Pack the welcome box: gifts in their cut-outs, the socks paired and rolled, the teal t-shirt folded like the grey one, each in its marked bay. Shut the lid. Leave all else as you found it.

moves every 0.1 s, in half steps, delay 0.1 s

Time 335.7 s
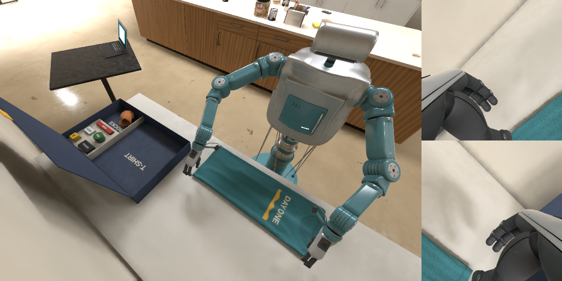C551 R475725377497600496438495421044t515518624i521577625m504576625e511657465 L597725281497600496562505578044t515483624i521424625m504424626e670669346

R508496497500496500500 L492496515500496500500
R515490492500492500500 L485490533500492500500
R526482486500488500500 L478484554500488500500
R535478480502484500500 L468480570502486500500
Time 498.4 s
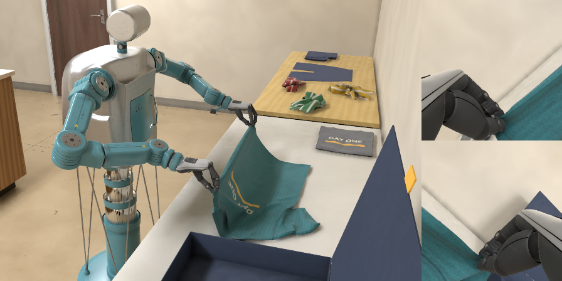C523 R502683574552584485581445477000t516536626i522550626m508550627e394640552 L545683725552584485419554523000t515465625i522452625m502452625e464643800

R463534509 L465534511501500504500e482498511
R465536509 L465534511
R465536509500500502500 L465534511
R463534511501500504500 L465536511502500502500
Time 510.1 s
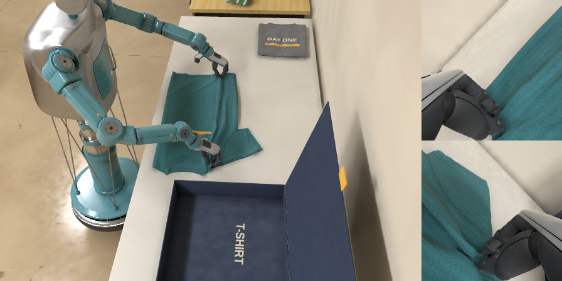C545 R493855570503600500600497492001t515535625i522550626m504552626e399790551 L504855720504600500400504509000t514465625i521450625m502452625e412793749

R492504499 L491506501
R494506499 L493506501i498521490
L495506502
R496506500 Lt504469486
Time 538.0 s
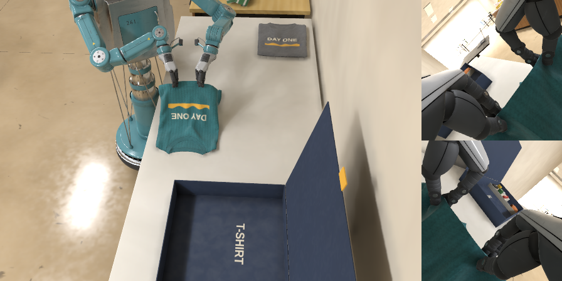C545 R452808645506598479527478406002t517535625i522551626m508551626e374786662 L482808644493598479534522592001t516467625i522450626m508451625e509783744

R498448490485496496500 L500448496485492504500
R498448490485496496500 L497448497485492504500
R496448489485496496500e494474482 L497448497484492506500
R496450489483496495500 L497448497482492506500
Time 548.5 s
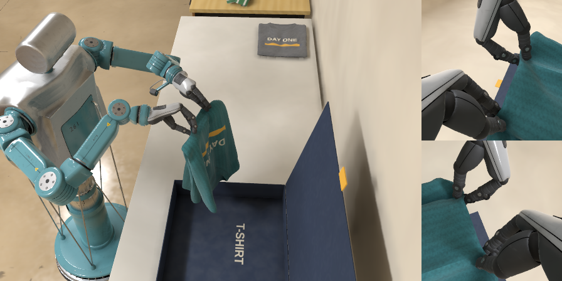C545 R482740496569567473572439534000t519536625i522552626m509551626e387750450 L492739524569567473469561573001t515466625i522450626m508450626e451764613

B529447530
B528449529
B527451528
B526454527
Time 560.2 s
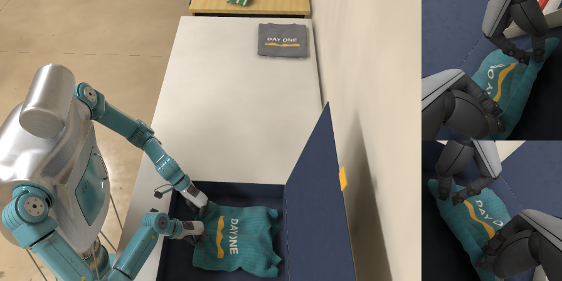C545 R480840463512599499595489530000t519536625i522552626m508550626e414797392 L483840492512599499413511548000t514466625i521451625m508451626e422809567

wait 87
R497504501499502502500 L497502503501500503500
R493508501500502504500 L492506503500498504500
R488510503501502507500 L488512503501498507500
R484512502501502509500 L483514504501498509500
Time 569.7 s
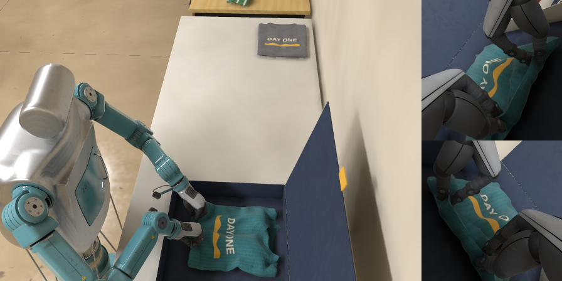C545 R476844464504600499596497528000t519536625i522552626m508550626e414798393 L479843493504600499411504546000t514467625i521451625m508451626e421810567

R482514501502502510500 L481516503502498512500
R484516502500502511500 L483516504502498512500
R484514502500500511500 L485514504500500511500
R483516504502500512500 L484514506501500509500
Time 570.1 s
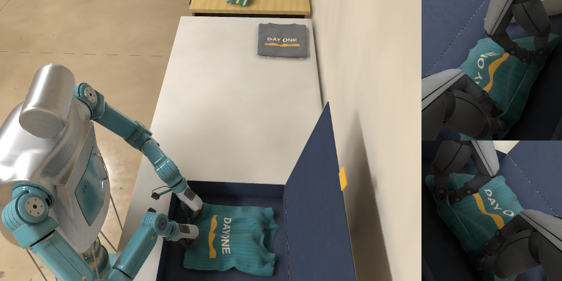C545 R472847464497600500596503527000t519536625i522552626m508550626e414798393 L475847494496600501411496545000t514467625i521451625m508451625e420811567

R484514502502500510500 L484514506501500509500
R487512501501500507500 L486514503501500509500
R491510501499500506500 L490510502501500507500
R493508501 L493506501
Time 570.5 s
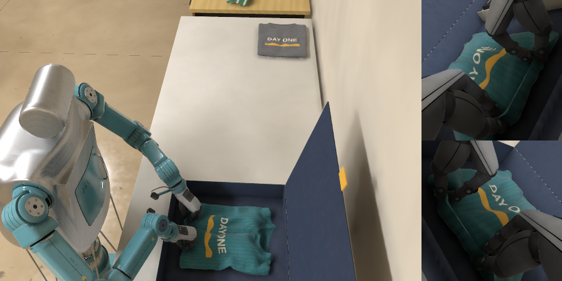C545 R469849465490600501596509527000t519536625i522552626m508550625e413799394 L472849495490600501411491545001t514467625i521451625m508451625e419811568

R496504500 L495504502501500503500
hold
hold
hold
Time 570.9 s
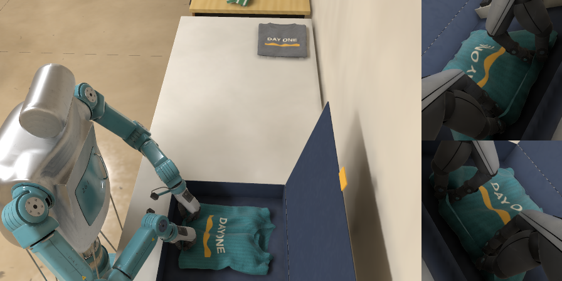C545 R468851465488599501596511527000t519536625i522552626m508550625e413799394 L471851495488599501411489544001t514467626i521451625m508451625e419811568

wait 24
Rt500530487i497480491m497491495 Lt504468486i497519491m497509495
Rt498515494i499494497m497501498 Lt503483493i499504497m497499498
Rt496496498i500511500m497513500 Lt501501498i500487501m497486500
Rt496490499i500516500m498517500 Lt501508499i500481501m499484500
Rt496487500i499519500m498517501 Lt501510500i499480499m498483501
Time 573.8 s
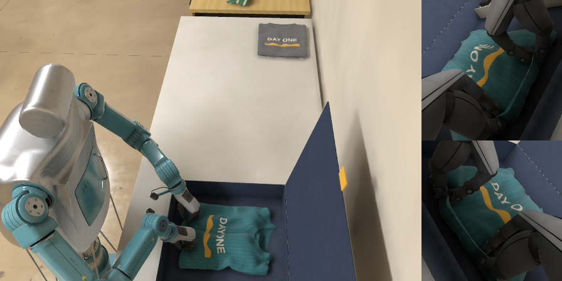C545 R468851465488599501596511527006t517536624i522557626m505557625e413799394 L470851495488599501411488544006t515466624i521445626m505444624e419811568

Ri499511499m499510500 Lt501509501i499485498m499489501
Rt500496500i500503499m499503500 Lt500503500i500495499
Rt501500500 Li500501500
Rt500501500i500498500m500499500
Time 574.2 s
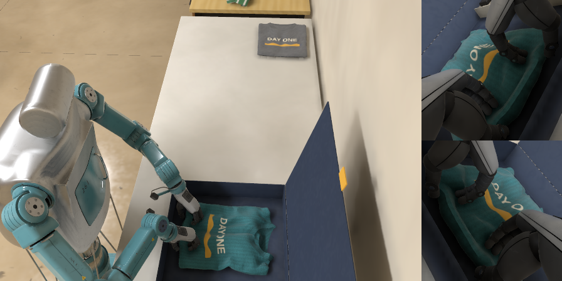C545 R468851465488599501596511527030t515524624i521570625m504569625e413799394 L470851495487599501411488544030t515475624i521429625m504431625e419811568

Lm500499500
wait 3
Lm500500501
Lm500501500
hold
R500496500 L500496500
R500488500 L502490501
R501478498 L502480501
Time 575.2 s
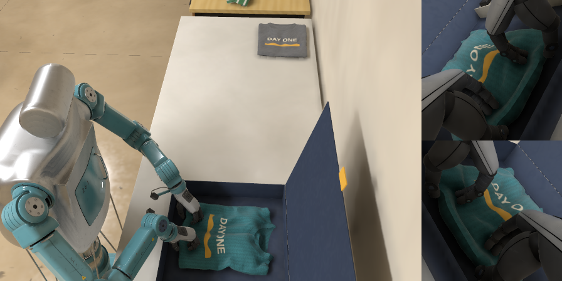C545 R468851465488599501596511527028t515525624i521568625m504568625e413799394 L470850495488599501411488545028t515475624i521432625m504431625e419811568

R503470499 L502470501
R503464499 L502464501
R503462499 L502462501
R503462499501500503500 L502462501
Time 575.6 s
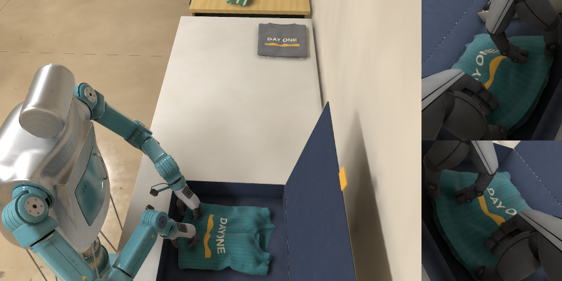C545 R468845465488599501596511527028t515525624i521568625m504568625e415797393 L471845495488599501411488544029t515475624i521432625m504431625e421810568

R503464499 L504462500499500502500e522486501
R503464497500500504500 L506462501500500504500
R506462496500500504500 L506462502502500505500
R508462497499500506500 L506462502501500507500
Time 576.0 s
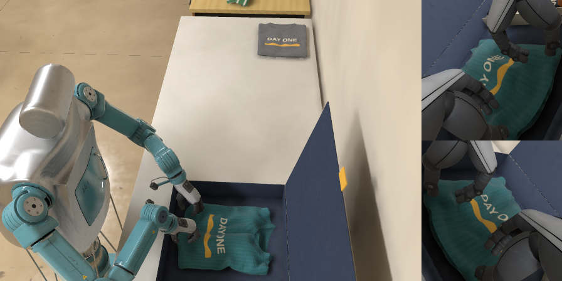C545 R468837464486599501596513527028t515525624i521568625m504568625e417794393 L472837495486599501411487544029t515475624i521432625m504431625e425808568

R508464497499500506500 L507464503499500506500
R506464496501500507500 L509464504499500506500
R506464496501500507500 L508464501501500507500
R508462497499500506500 L508464501501500507500
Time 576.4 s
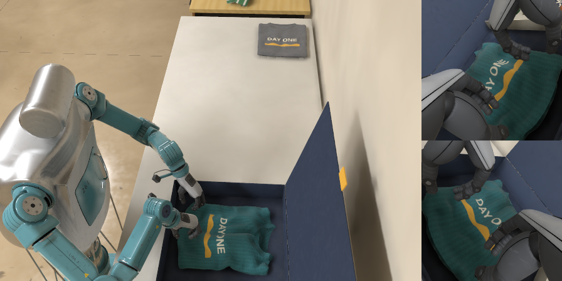C545 R470829464482598502595517527028t515525624i521568625m504568625e420791393 L473828496482598501412483544028t515475624i521432625m504431625e429805566

R508464497499500506500e519476502 L508464501
R508464497501500507500 L510464502500500504500
R509464495501500507500 L510462502501500507500
R508464497501500507500 L508464501501500507500
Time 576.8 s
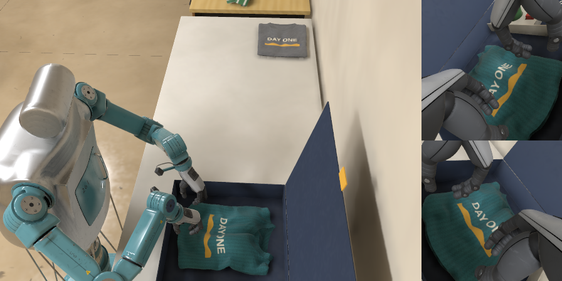C545 R471821463477597502594521527028t515525624i521568625m504568625e424786393 L474821496478598502413479544028t515475624i521432625m504431625e433801564

R508470497 L508470501501500507500
R505476498500500504500 L506476502
R505482498 L506482502501500503500e514482504
R503488499 L504490502499500502500e510484507
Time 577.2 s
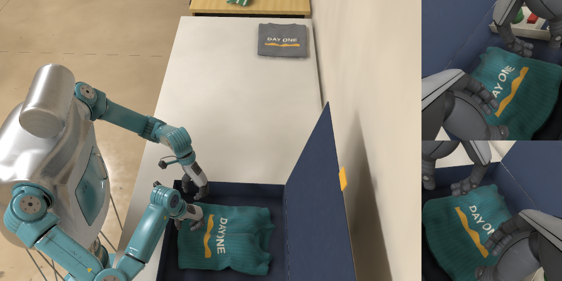C545 R473814462473596503593525527028t515525624i521568625m504568625e427783394 L476814497473596503414475544028t515475624i521432625m504431625e437798561

L502496501
R500500500
hold
hold
B500501504
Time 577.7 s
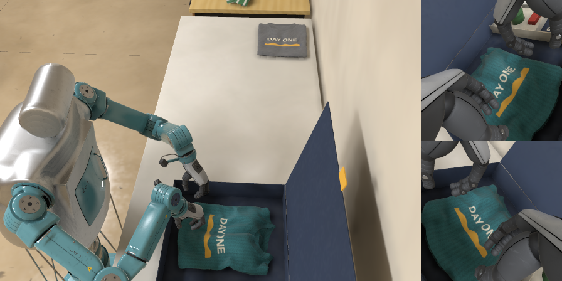C545 R473813462473596502593526527028t515525624i521568625m504568625e427782394 L476813497473596502414474544028t515475624i521432625m504431625e439796562

B502502514
B504504529
B506507543
B507509555
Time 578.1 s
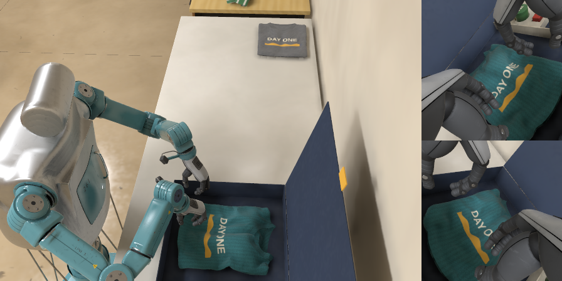C545 R474813466473596502592525530028t515525624i521568625m504568625e433782398 L476813501473596502413474542028t515475624i521432625m504431625e436796566

B508510563
B508510568
B508511570
B508511567
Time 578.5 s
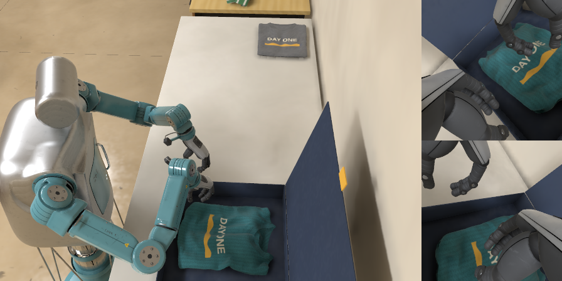C545 R481813494473596496584526548028t515525624i521568625m504568625e452782417 L476813528473596496406474523028t515475624i521432625m504431625e424796583

B508509561
B507508552
B505506540
B503504526
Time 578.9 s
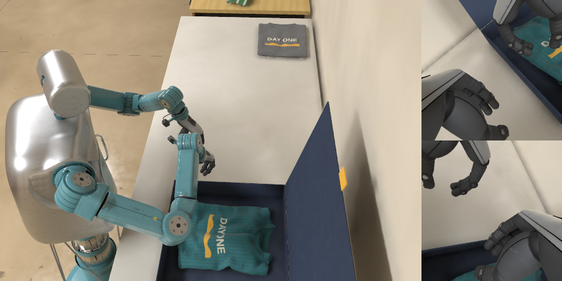C545 R482813521474596491573526563028t515525624i521568625m504568625e468782440 L471813554474596491403474505028t515475624i521432625m504431625e409796598

B501501511
hold
hold
hold
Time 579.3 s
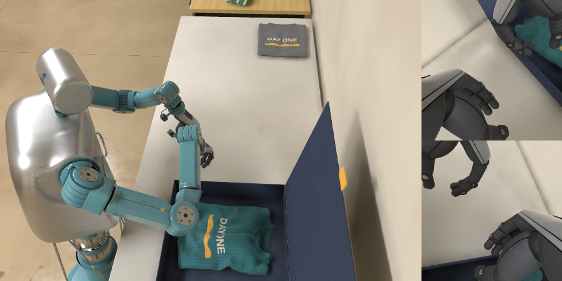C545 R481813527475596490570526566028t515525624i521568625m504568625e472782446 L468813560475596490403474500028t515475624i521432625m504431625e405796601

hold
hold
hold
R508484491502504496500t500497500i500503500m500503500
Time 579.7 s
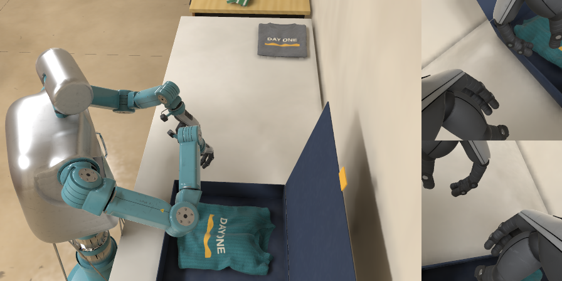C545 R481813527475596490570526566028t515525624i521568625m504568625e471782446 L468813559474596490403474500028t515475624i521432625m504431625e405796600

R517466481503508493500t500492500i500509500m500509500
R526444470504512486500t500489500i500512500m500512500
R532430461505516483500i500509500m500509500
R536424457505518483500
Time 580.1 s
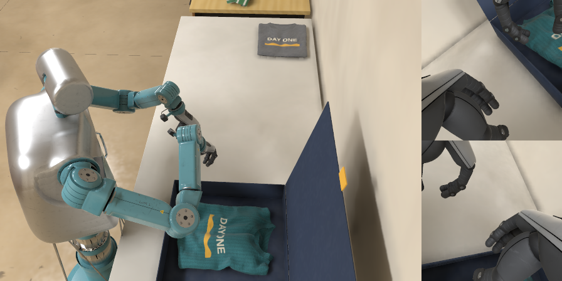C545 R484808524478597492574522564038t515521624i521574625m504574625e472780443 L468813559475596490403474500028t515475624i521432625m504431625e405796600

R536424457505516483500
R535424459505516483500
R537424459505518483500
R538426457505518483500
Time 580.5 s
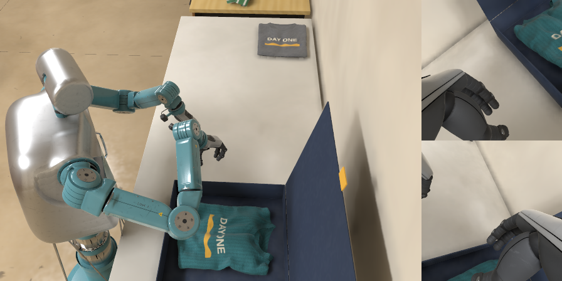C545 R493790514492600499584507554051t515514624i521580625m504580625e474772436 L468813559475596490403474500028t515475624i521432625m504431625e405796600

R537428455503516482500
R538428453503516482500
R540430452505516483500
R541434450505514483500
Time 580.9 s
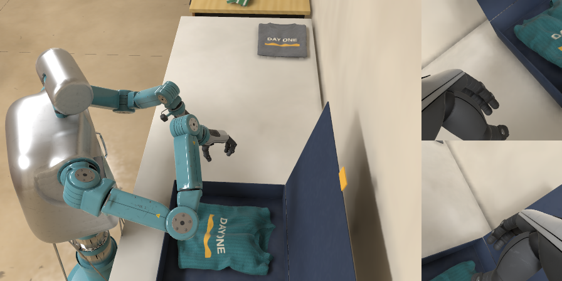C545 R501774505506600503590494542051t515514624i521580625m504580625e475765430 L468813559475596490403474500028t515475624i521432625m504431625e405796600

R540436447503514482500
R541436446503514482500e493468466
R543438445504514485500e491470466
R543440445504514485500e490474467
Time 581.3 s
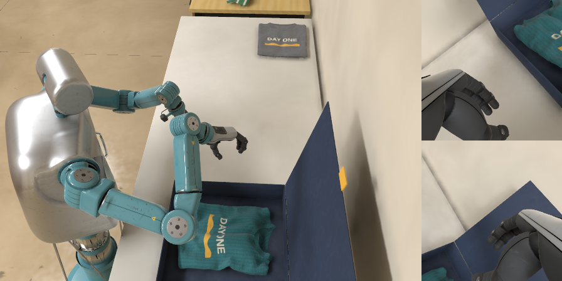C545 R510760494519598505593480532051t515514624i521580625m504580625e474759424 L468813559475596490403474500028t515475624i521432625m504431625e405796600

R542440444504512485500
R542440444503512482500
R543438445503514482500
R543440445504514485500
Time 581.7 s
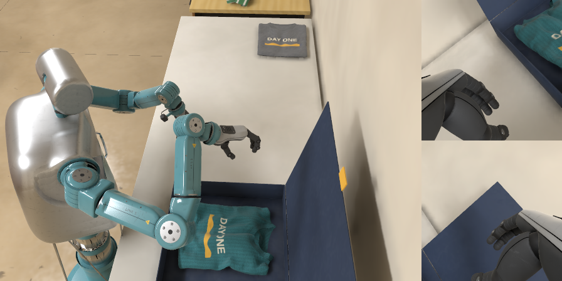C545 R520747482531595506592469523051t515514624i521580625m504580625e472754417 L468813559474596490403474500028t515475624i521432625m504431625e405796600

R543442445504512485500
R544444443503512484500
R547446442503514484500
R549448443503514484500
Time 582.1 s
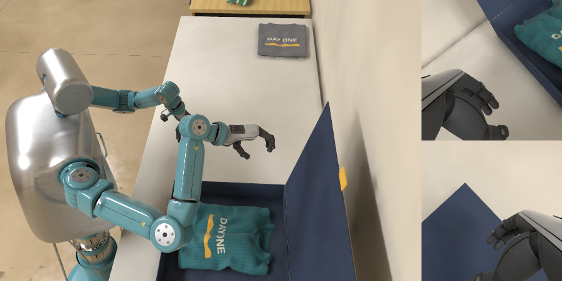C545 R530734470542591505590458513051t515514624i521580625m504580625e470750414 L468813559475596490403474500028t515475624i521432625m504431625e405796600

R549452441502514486500
R552456440502514486500
R554460440499514487500
R550464445498512488500
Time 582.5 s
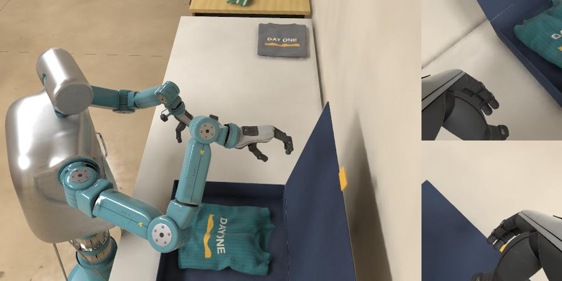C545 R540724459550586503586449504051t515514624i521580625m504580625e469747412 L468813559475596490403474500028t515475624i521432625m504431625e405796600

R542468453500510489500
R533476464501508492500
R524484475501506494500e500490500
R512492488e496492494
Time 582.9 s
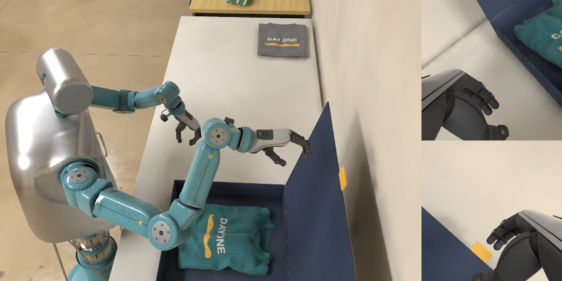C545 R550716447557582498582443497051t515514624i521580625m504581625e470745413 L468813559475596490403474500028t515475624i521432625m504431625e405796600

Re496498494
hold
hold
R512502498500502500500
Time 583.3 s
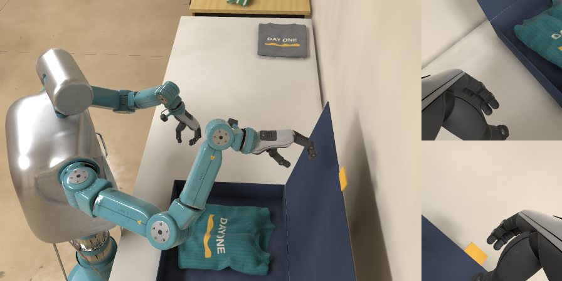C545 R552715445559581497581441496051t515514624i521580625m504581625e469744412 L468813559474596490403474500028t515475624i521432625m504431625e405796600

R524502495
R539502491
R549502486498502499500
R552502485
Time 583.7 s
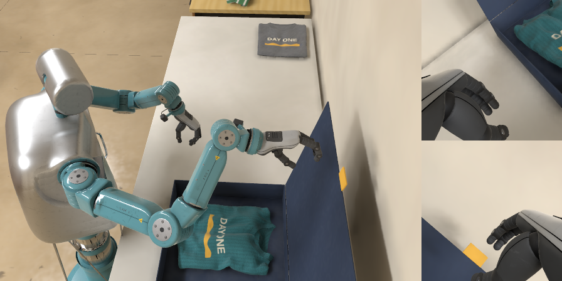C545 R557716444558581497581441495051t515514624i521580625m504581625e470744414 L468813559475596490403474500028t515475624i521432625m504431625e405796600

R551502487500502500500
R553506488
R552508490501502498500
R550516491
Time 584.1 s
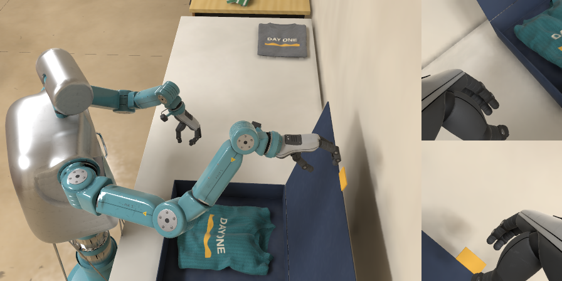C545 R568716441558581496581442494051t515514624i521580625m504581625e473741420 L468813559475596490403474500028t515475624i521432625m504431625e405796600

R547522492
R542524494
R534522497
R525518498
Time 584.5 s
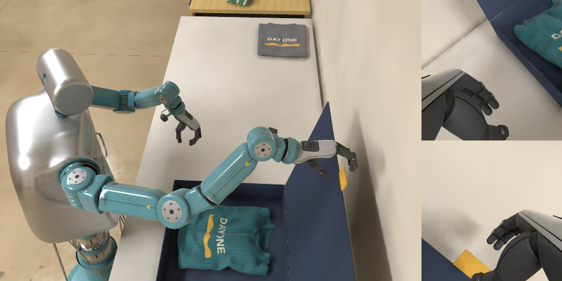C545 R577720439558581496581441494051t515514624i521580625m504581625e475740426 L468813559475596490403474500028t515475624i521432625m504431625e405796600

R516514498
R509508499
hold
hold
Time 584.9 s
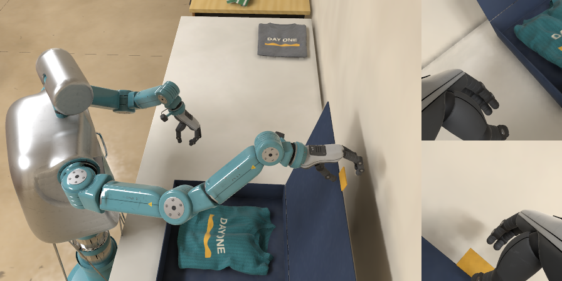C545 R582723439559581496581441494051t515514624i521580625m504581625e476739428 L468813559475596490403474500028t515475624i521432625m504431625e405796600

hold
R498506499t500506500i500495500m500495500
R496512500
R494518499t500506500i500495500m500495500
R494520499t500504500i500495500m500495500
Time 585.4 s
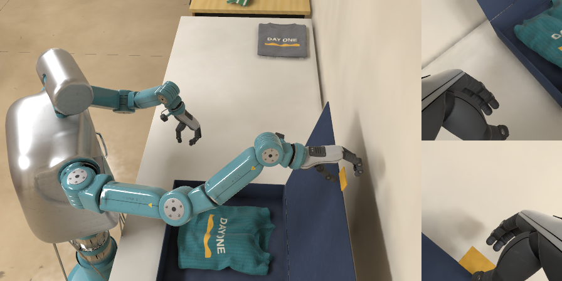C545 R582725439559581495581441493044t515518624i521577625m504577625e476741427 L468813559475596490403474500028t515475624i521432625m504431625e405796600

R496518500t500503500i500495500m500495500
R497512501t500503500i500495500m500495500
Rt500503500i500495500m500495500
Rt500504500i500496500m500495500
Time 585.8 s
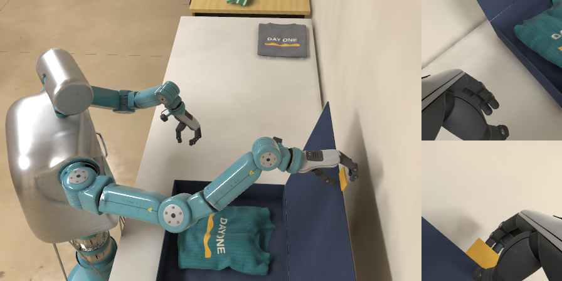C545 R581728439559581495580441493035t515522624i521572625m504572625e475744425 L468813559475596490403474500028t515475624i521432625m504431625e405796600

Rt500504500i500496500m500495500
Rt500504500i500495500m500495500
Rt500504500m500495500
Rt500504500i500495500m500495500
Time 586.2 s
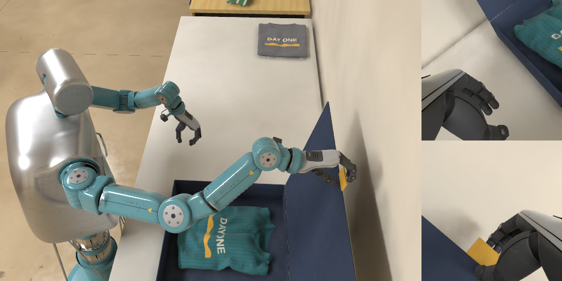C545 R581728439559581496581441494024t515526624i521566625m504565625e475744425 L468813559475596490403474500028t515475624i521432625m504431625e405796600

Rt500504500i500495500m500495500
Rt500504500i500497500m500495500
Rt500504500i500501500m500495500
Rt500505500m500495500
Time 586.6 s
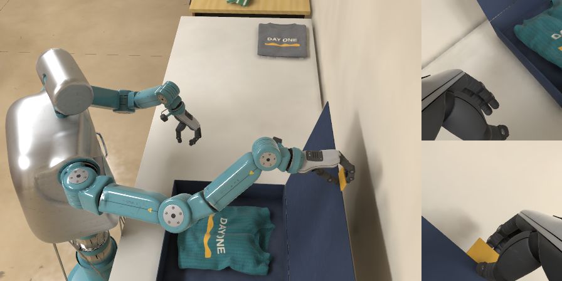C545 R581728439559581496581441494014t515531624i521561626m504559625e475744425 L468813559475596490403474500028t515475624i521432625m504431625e405796600

Rt500505500m500495500
Rt500503499i500497499m500499499
Rt500506498i500494499m500498498
Rt501509497i500492498m500496497
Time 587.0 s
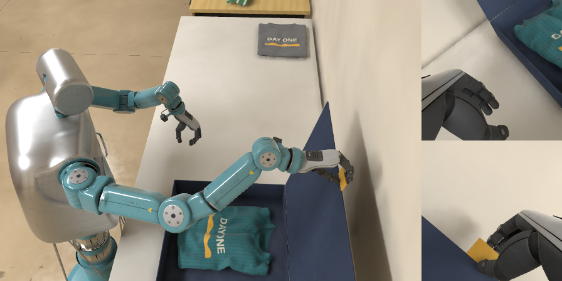C545 R581728439559581496581441494011t515533625i521561625m504557626e475744425 L468813559475596490403474500028t515475624i521432625m504431625e405796600

Rt501509497
Rt501510497i499494498m500495498
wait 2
R489498500
R478496501
R467494501
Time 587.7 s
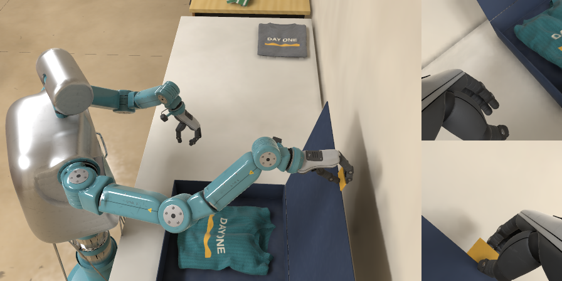C545 R580728439559581496581441494008t515535624i520559625m503556625e475744424 L468813559474596490403474500028t515475624i521432625m504431625e405796600

R460494502
R457494503
R455494503e486506468
R455494503499500502500e483504469
